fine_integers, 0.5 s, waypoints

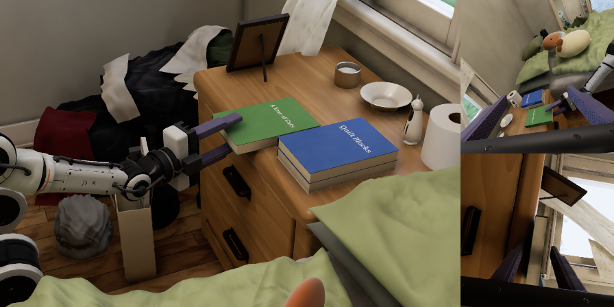R 632 -98 14, 95 31 0, 0 0 100, 56. L 469 168 384, 30 -91 -28, -91 -19 -37, 128. Camera 198 -1081 717, 32 75 -58, 92 -39 1
63228,-9802,1380,10418,14395,14352,5570,46928,16772,38375,14807,-15962,14854,12800

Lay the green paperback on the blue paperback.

63187,-9824,1343,10407,14394,14351,1569,46922,16762,38379,14800,-15959,14855,12800
